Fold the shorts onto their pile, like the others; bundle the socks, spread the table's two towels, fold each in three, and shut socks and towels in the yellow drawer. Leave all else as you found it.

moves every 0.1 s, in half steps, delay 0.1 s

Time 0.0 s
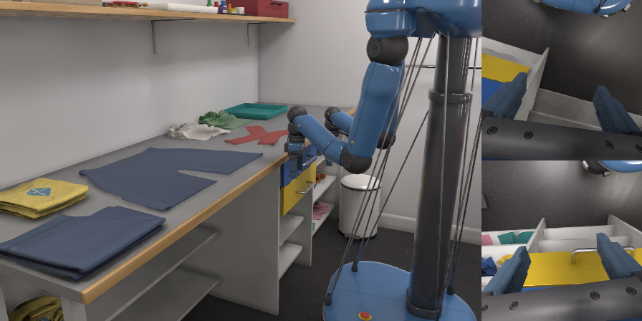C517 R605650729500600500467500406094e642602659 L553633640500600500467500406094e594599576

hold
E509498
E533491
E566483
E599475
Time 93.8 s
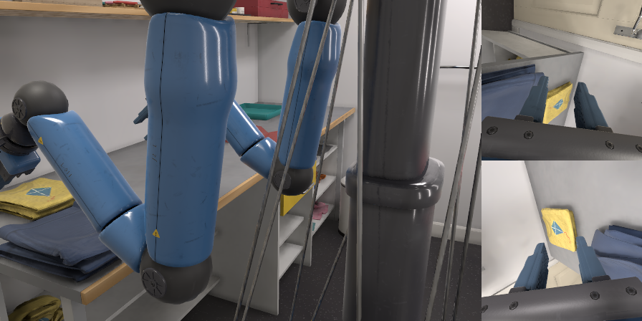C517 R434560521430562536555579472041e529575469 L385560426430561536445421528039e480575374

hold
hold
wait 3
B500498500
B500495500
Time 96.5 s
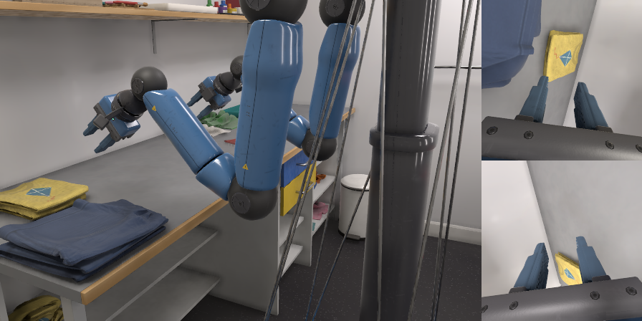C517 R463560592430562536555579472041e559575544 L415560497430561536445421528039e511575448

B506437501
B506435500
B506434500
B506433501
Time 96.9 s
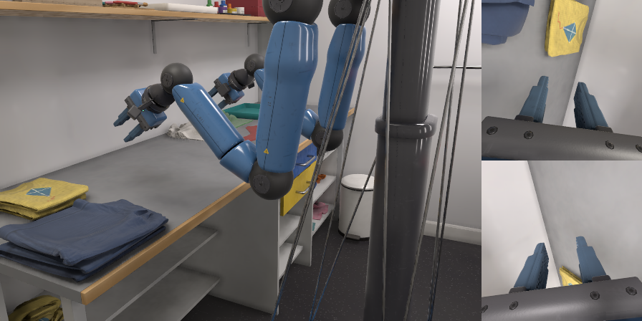C517 R474560619430562536555579472041e570575571 L425560523430561536445421528039e522575474

B506433501
B505432501
B506431500
B506431500
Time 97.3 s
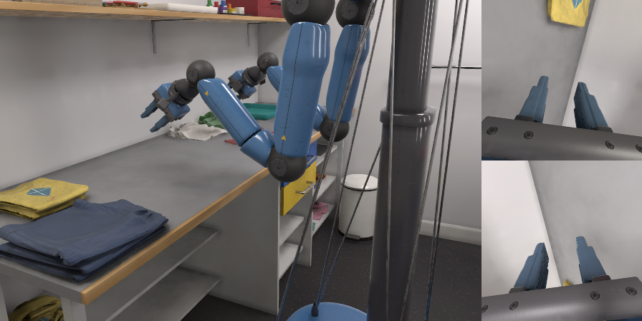C517 R485560646430562535555579472041e581575599 L437560550430561536445421527039e533575502

B506431501
B506431501
B506431501
B506432500
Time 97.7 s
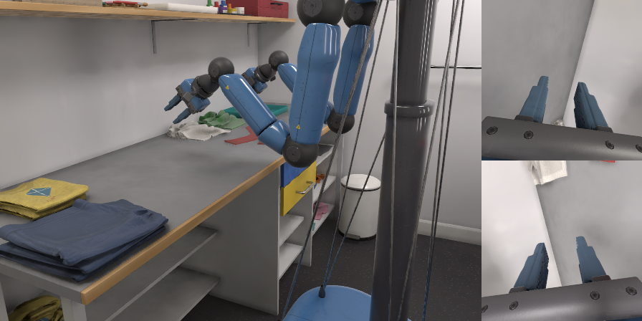C517 R495560671430562535555579472041e590575620 L447560575429561536445421527039e542575524

B506432501
B506433501
B506434501
B506436500
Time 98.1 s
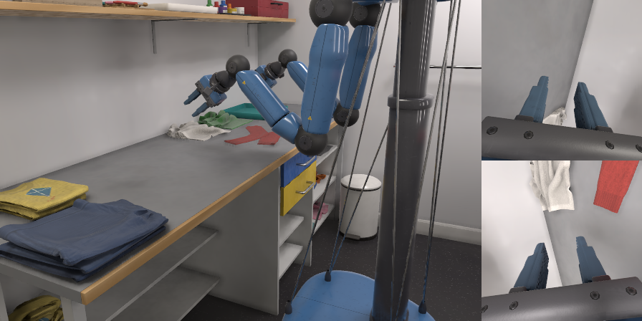C517 R507560702429562535555579472041e604575655 L459560606429561535445421527039e556575558

B506437500
B505438500
B505440501
B505442501
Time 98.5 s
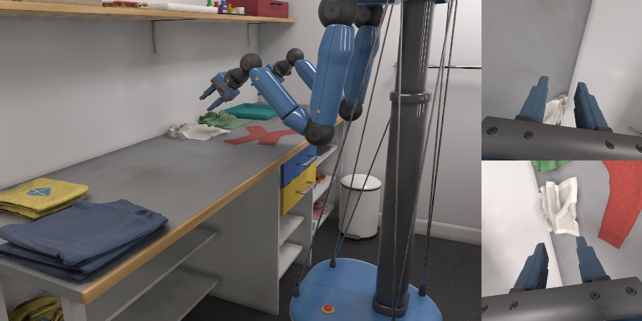C517 R518560728429562535555579472041e614575681 L470560632429561535445421527039e566575584

B505444501
R499500498 B505446500
B505448500
B504450500
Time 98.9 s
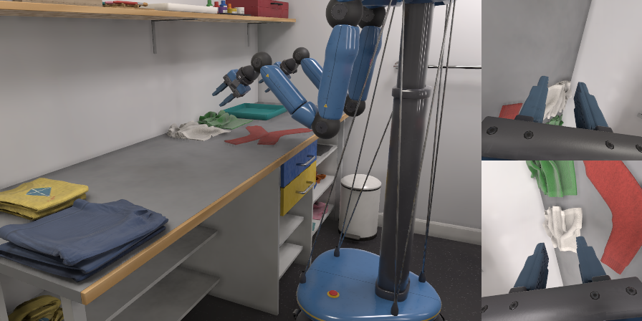C517 R527560751429562535555579473041e623575703 L479560655429561535445421527039e575575606

B504453501
B504456501
B504459500
B503462500
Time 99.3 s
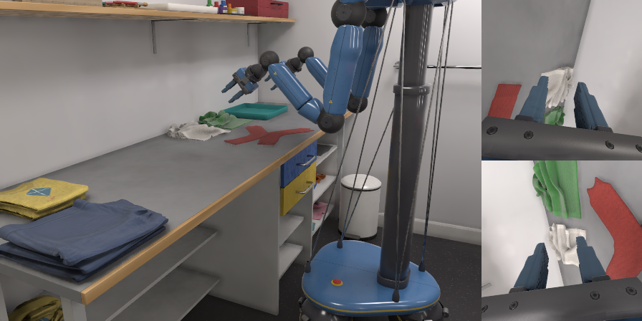C517 R534560770429562535555579473041e630575722 L486560674429561535445421527039e582575625

B503465500
B503468501
B502471500
B502474500
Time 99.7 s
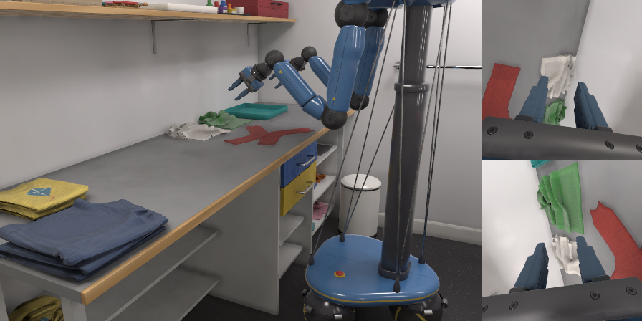C517 R539560784429562535555579473041e635575735 L492560688429561535445421527039e588575638

B502477500
B502481501
B501485500
B501488500
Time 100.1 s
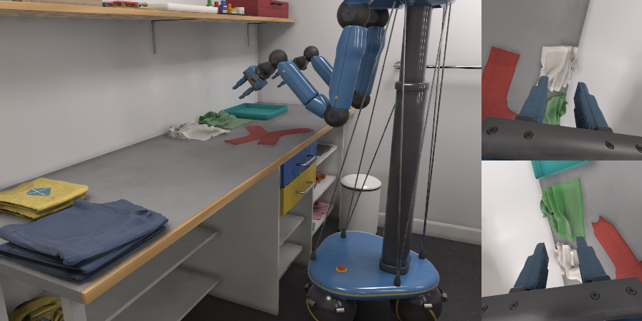C517 R543560793429562535555579473041e639575743 L496560697429561535445421527039e591575646

B501491500
B501495500
hold
hold
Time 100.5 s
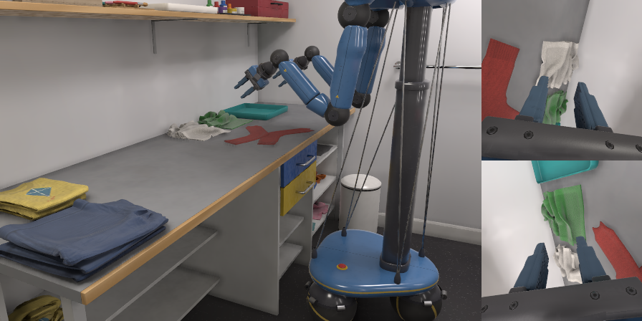C517 R544560796429562535555579473041e639575746 L497560700429561535445421527039e592575649

hold
hold
hold
hold
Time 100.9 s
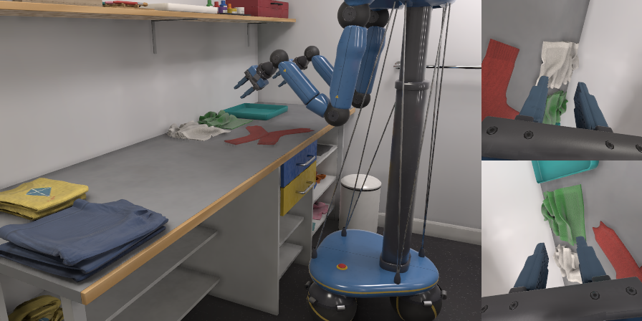C517 R544560796429562535555579473041e639575745 L496560699429561535445421527039e592575649

R488510495497498495500 L496512506497502495500
R474522488496496487497 L493526508492504488500
R458536483492496479500 L486542513489506481500
R450548480490494474500 L484552517486508476500
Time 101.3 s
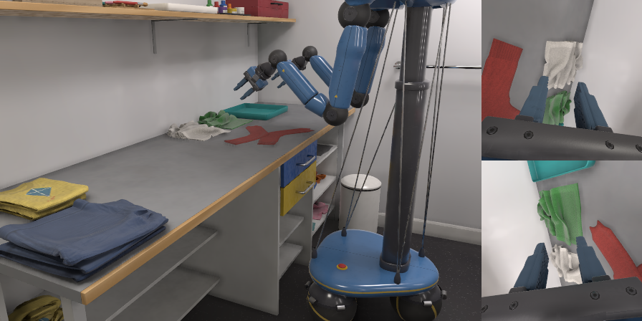C517 R540563794433567532561574472041e633574748 L496564701434567534441426531039e588574651

R449554478489492472500 L485556519483510475500
R452554479489492472500 L488556517483510475500
R456554479490494471500 L490556516483510475500
R459556480490494471500 L489556514483510475497
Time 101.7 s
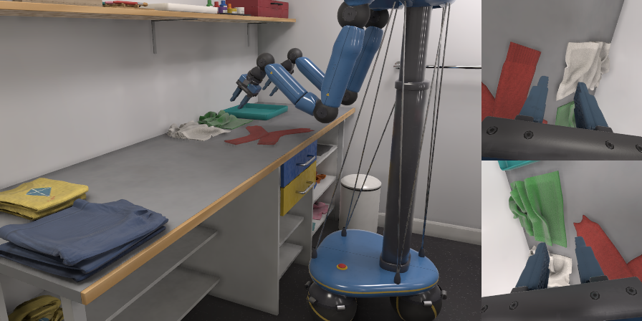C517 R529575790447582522576557470038e620570751 L492576705450582529431443544039e579572656

R462556481489492472497 L491556513483510475500
R463556483489492472500 L491556513485508474500
R464558486489492472500 L493556512485508474500
R467560487489492472500 L492554511483510475500
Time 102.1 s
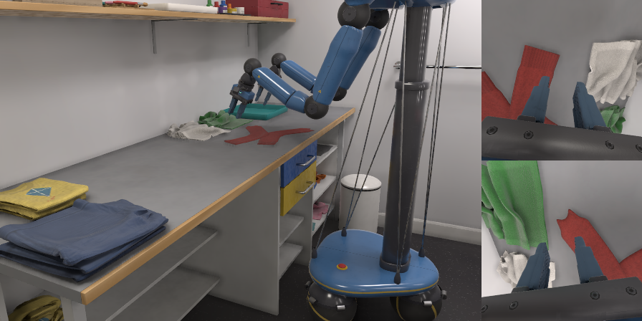C517 R520588786466593513588536471035e608564754 L490589708469593521425463555036e570568661

R469560486490494474500 L494556510483510475500
R470562488491494473500 L494558510483510475500
R471566492491494473500 L494564510483508479500
R474570493492494475500 L492568511484508481500
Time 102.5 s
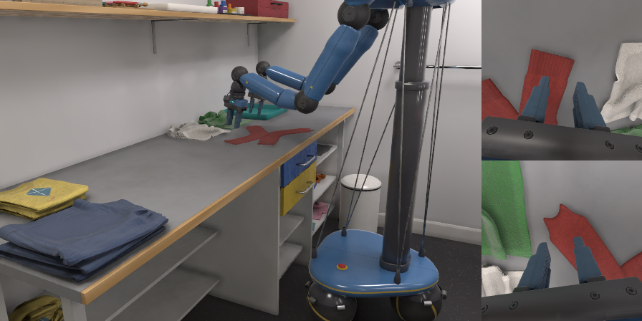C517 R513602783486599504595514473035e595555757 L488602710489599509425486564036e561563667

R481560494495496480500 L495560507486506485500
R487544495497498486500 L497542504490504489500
R495524498498498492500 L501522502495502494500
hold
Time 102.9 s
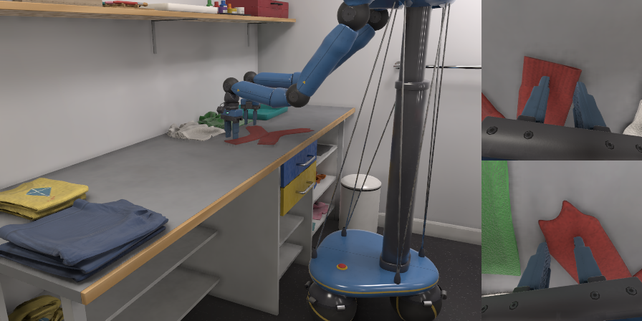C517 R509614782500600500597500476035e585545759 L487614712500600500427500568036e556558671

hold
R502498499 L500498500
hold
hold
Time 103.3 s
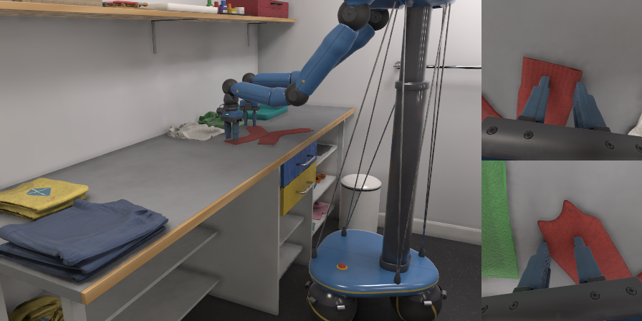C517 R509614782500600500597500476035e585546759 L487614712500600500427500568036e556558671

hold
L499500498
hold
L499498498
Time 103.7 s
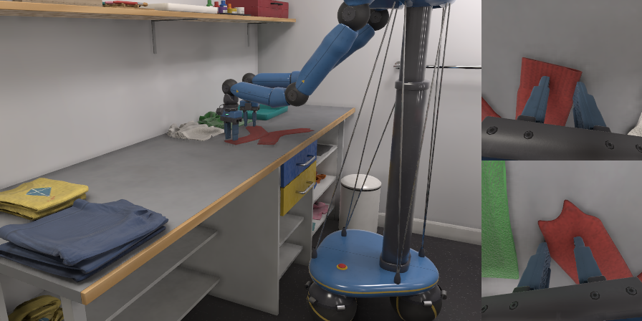C517 R509614782500600500597500476035e585546759 L487615711500600500427500568036e556558671

R499500498
hold
R500502500 L500502500
R500506500 L500508500
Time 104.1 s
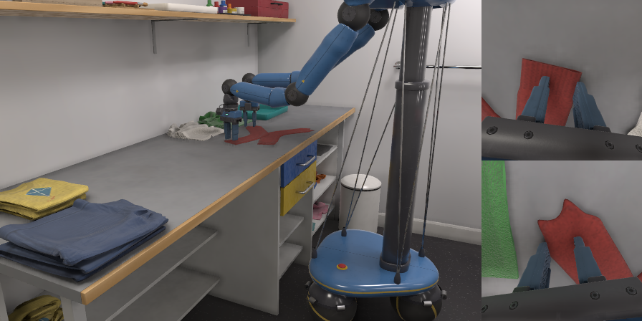C517 R509615782500600500597500476035e585545759 L487615711500600500427500568036e556558671

R500512500 L500512500
R500514500 L500514500
R502510499 L500510500
R502504499500500500497 L500504500500500500497
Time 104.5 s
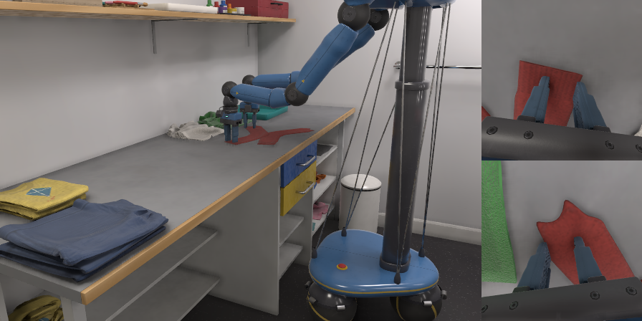C517 R509617782500600500597500476035e584545759 L487617711500600500427500568036e555558671

R500506500500500500496 L500506500500500500508
R500506500500500500509
hold
hold
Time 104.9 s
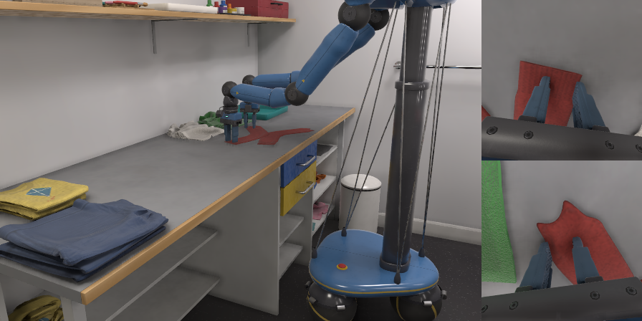C517 R509617782500600500597500476034e584545759 L487617711500600500427500568034e555558671

hold
hold
R504506498500500500495 L502504499500500500495
R506506499500500500490 L505504497500500500490
R508506498 L505506496
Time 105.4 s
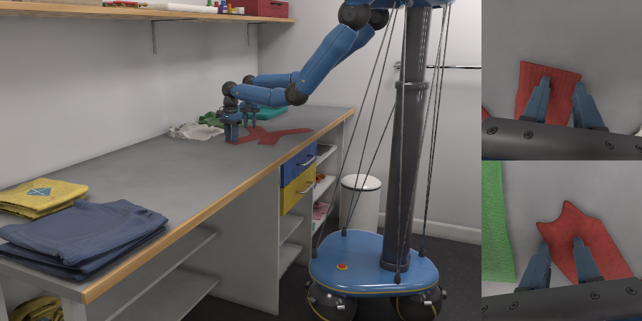C517 R509617782500600500597500476027e585546759 L487617711500600500427500568033e556558671

R506504499500500500490 L506506495500500500490
R506506499 L506504495
R506506499500500500496 L506506495500500500490
R508506498 L505506496500500500490
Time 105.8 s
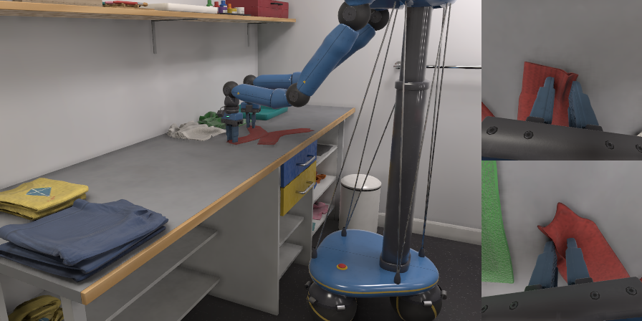C517 R510617782500600500597500476014e586547759 L488617710500600500427500568021e557559670

R508506498500500500496 L505506496500500500490
R508506498 L505506496500500500496
R506506499500500500497 L505506496500500500494
R508506498 L505506496500500500497
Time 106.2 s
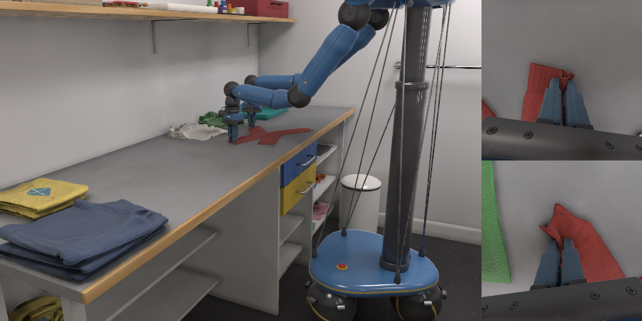C517 R512617781499600500597501476004e588549758 L489617710499600500427500568005e558560669

R508506498499500498503 L505506496
L505506496499500498500
L505506496
hold
R504506498500500500495
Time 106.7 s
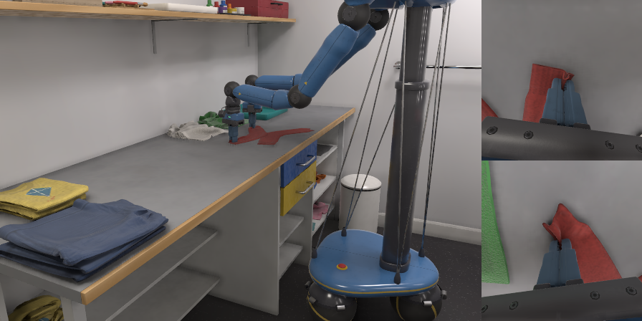C517 R512617781500600500597500476005e588549758 L489617709499600500427499568005e558561669

hold
hold
R504506498499500498500
hold
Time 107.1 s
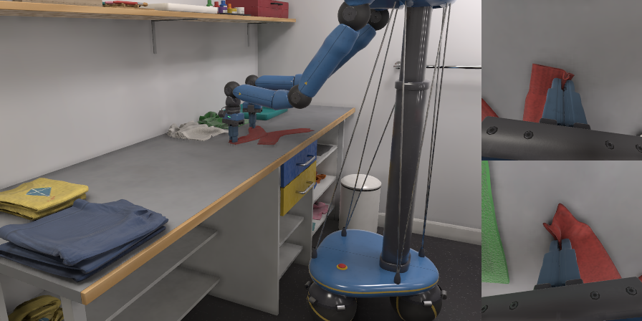C517 R512617781499600500597501476003e589550758 L489617709499600500427499568005e558561669

hold
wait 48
R504494498501502502500 L504494498501498502500
R506480499502502504500 L504482498504498503500
R510462497502502508500 L504464500504496505500
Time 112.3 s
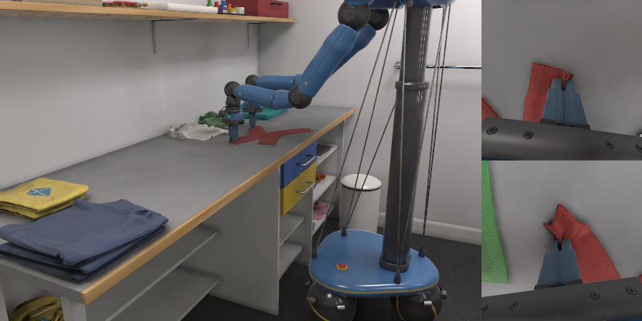C517 R513616781499600501597502475003e591552758 L490616709499600501426498567005e560562668

R514448497503504510500 L504452500506494508500
R521444497503506512500 L509448500509494509500
R522446496503506512500 L512450501509494509500
R526452494504506513500 L512450501508492512500
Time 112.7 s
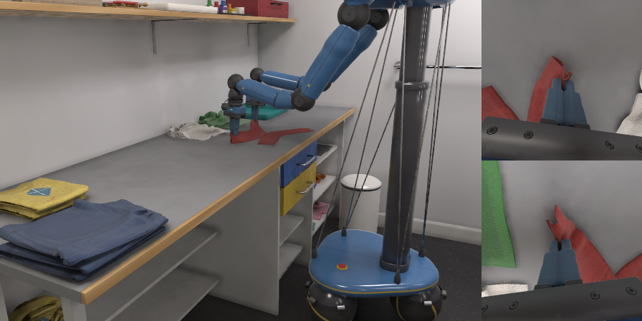C517 R516605780490599503596510472003e598558755 L491605709493600506424490564005e563564666

R528454493504506513500 L514454502508490512500
R532456493504508513500 L518458500509490513500
R537460493504508513500 L521460498509490513500
R540464491505508515500 L526462498508490512500
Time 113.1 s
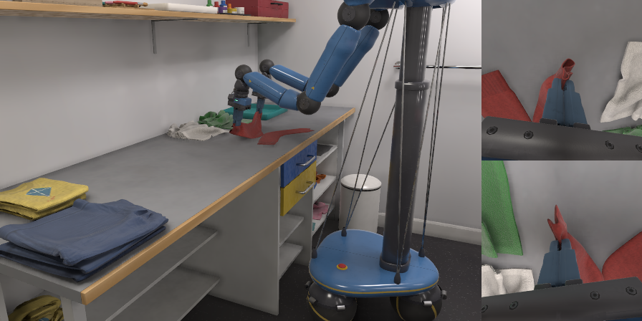C517 R522594779480598507592521468003e608564752 L494596709482598512421478557005e569567663

R542466491505510515500 L530464498508490512500
R546472489504510513500 L531472496508490512500
R548478488506508513500 L531478496508488512500
R549488487505508511500 L532486498507488510500
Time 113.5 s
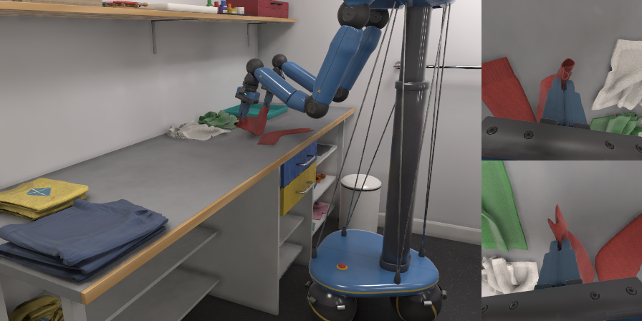C517 R532587777470595513587532462003e619570749 L501588709472595516419468549005e577571660

R551496486504510509500 L534496497506488508500
R553506485503512505500 L533506495504488507500
R553512485502512504500 L533514495502488504500
R553516485502510504500 L532518493501488502500
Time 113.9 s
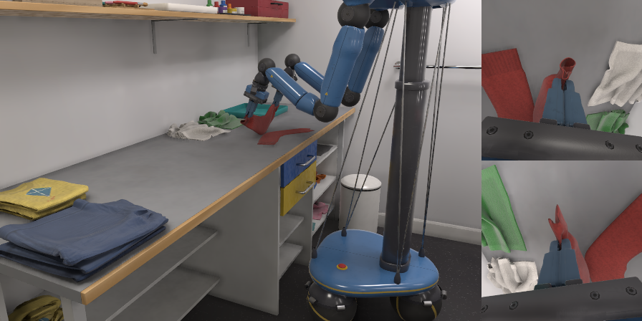C517 R544587773466592518582539457003e632574744 L508588708465592517417461540005e586573655

R550520484501510502500 L530522494501488502500
R549522483501510502500 L530524494501488502500
R549524483501510502500 L530526494501490502500
R548530483500510500500 L528530493500490500500
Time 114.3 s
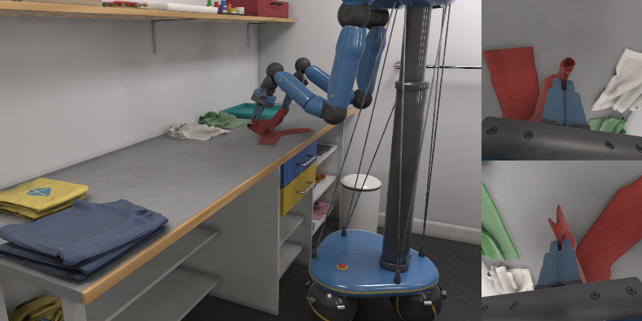C517 R553591770466591521578541452003e642575742 L514592707462592514415460533005e591574652

R543532483500508500500 L528532493500490500500
R543534483500508500500 L525536492500490500500
R541538484500508500500 L523536493500490500500
R539540483500508500500 L523538493500492500500
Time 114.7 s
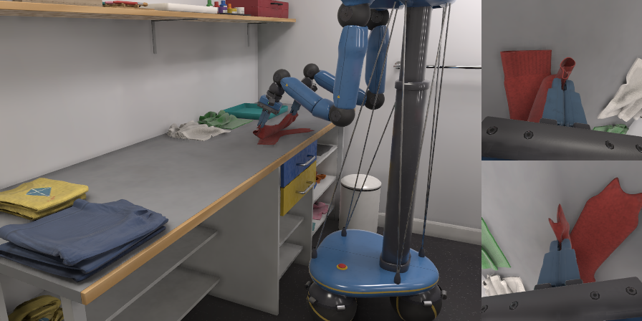C517 R565599766467591524574541446003e659575738 L521601705461591511412459525005e599575646

R537540484500508500500 L521538492500492500500
R535542485500506500500 L518538491500492500500
R532544484500504500500 L519536493
R525536488498504501500 L515530495500498500500
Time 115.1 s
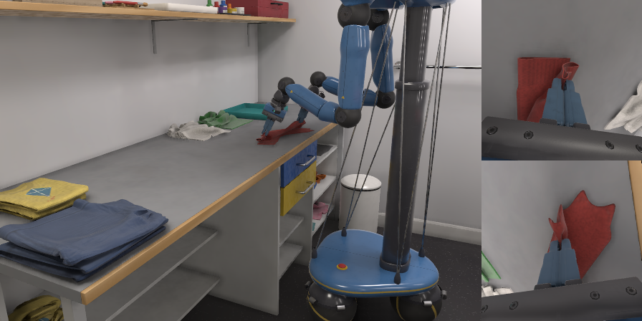C517 R573608762468591526571541443003e669573738 L525609703460591509411459520005e603575642

R518526491 L509522496500498500500
R509514496500502500500 L504512498
hold
hold
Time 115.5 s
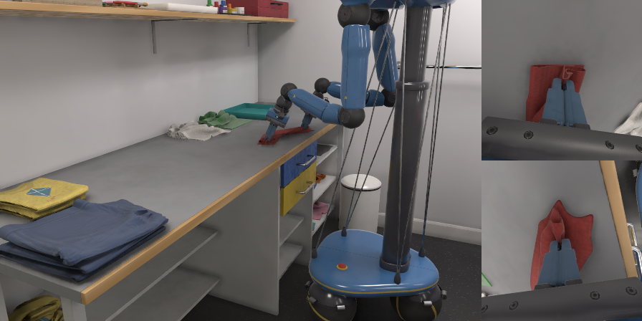C517 R576613761468591526570541441003e673572738 L527613702460591508411459519005e604575640

hold
hold
hold
L502498499500498500500
hold
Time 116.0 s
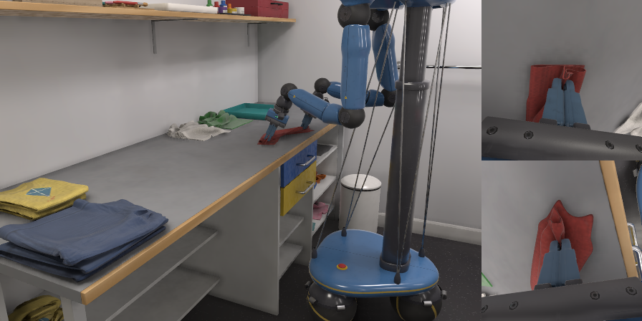C517 R576613761469591526570541441003e673572738 L527613702460591508411459519005e604575640

hold
hold
R498500501496500495510 L498500501500500496503
R499502503493500490513 L496502500499500489511
R497502504489500487500 L494502501496500482500
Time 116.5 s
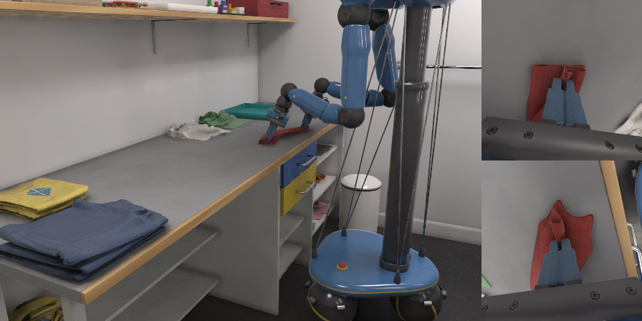C517 R575613761471592524571538441003e670573737 L527613702462592508410461519005e603575642

R495502504485500483524 L495502503496500478518
R495504503484500481500 L495502503495500476500
R498504501484500481510 L496504502495500476511
R500502500486500480500 L500502500495500476500
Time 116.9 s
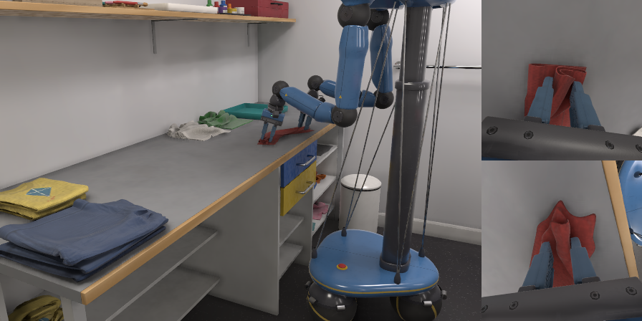C517 R575614762483597514575522438034e660575738 L526614703478598504405478520034e595575649

R502500499487500482507 L504500498496500478506
R506500495488500484500 L507500496495500480500
R511500490489500487500 L514502497497500484500
R519502484 L524502495
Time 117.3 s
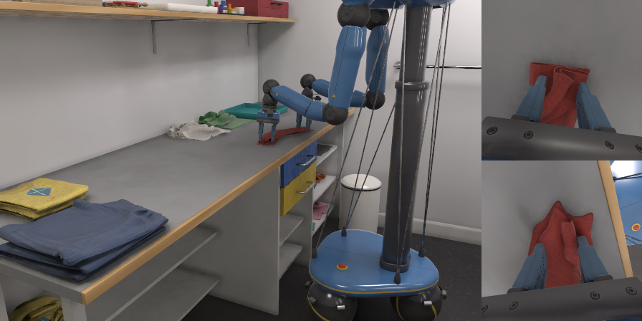C517 R576614761495600504577506436044e653575739 L527614702494600501402494521044e590574653

R525502479 L534500492
R530500474 L539498492501500502500
R530498474502500504500 L539498492500500504500
R526496476505500506500 L534496492502500508500
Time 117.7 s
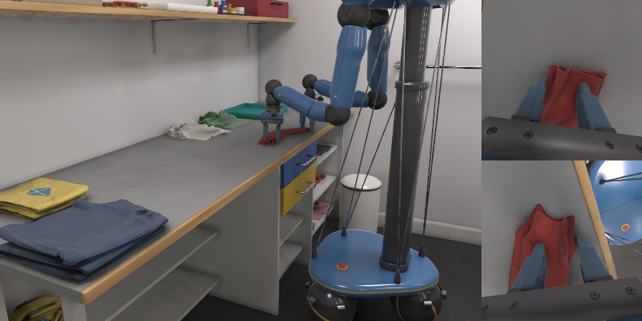C517 R581615756497600503577504436044e660575738 L534614701495600501402495520044e596575648

R523492478506500508500 L530494494503500510500
R518490482508502512500 L529490495502500513500
R513486489511502513505 L525486492503500516503
R505482497513504514500 L518482491505498520500
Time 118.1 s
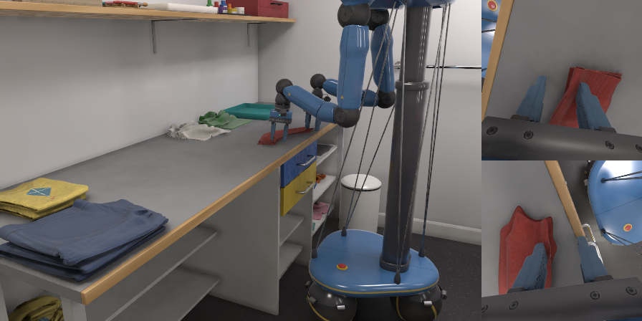C517 R586613752489599509575514436044e670573738 L541613699486599502403486520044e603575641

R500478504515506517508 L510478493503496521500
R497472508515508517500 L505474493502494523500
R497466508515508517504 L503470492504494522500
R500464509514506515500 L503466492503494521500
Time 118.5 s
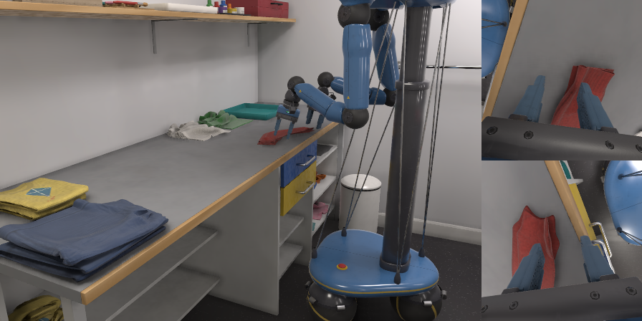C517 R586607753478595521570530435056e677571740 L543607698470595505406470516047e609575634

R501462511514506515500 L500464491503496521503
R502462513514506515500 L497462490503496521500
R501464511513506514504 L496464491503496519500
R501470511509504509500 L496472493502496513500
